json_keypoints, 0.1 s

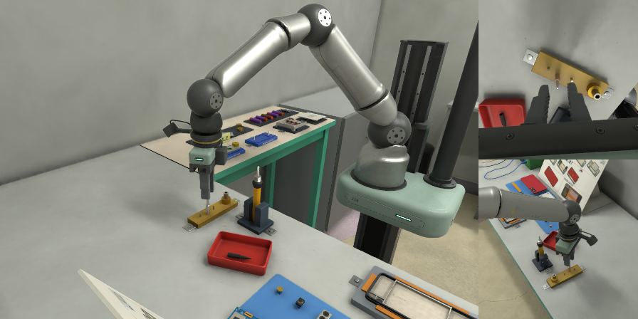R 553 -232 881, 0 0 -100, -86 -52 1, 24. Camera 992 252 1255, -69 -60 -41, -67 75 2
{"arm": {"points": [553.3, -232.1, 1001.0, 571.6, -221.0, 880.9, 533.9, -243.8, 881.2]}}

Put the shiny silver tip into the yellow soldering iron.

{"arm": {"points": [554.2, -231.5, 979.9, 572.5, -220.5, 859.8, 534.9, -243.3, 860.0]}}
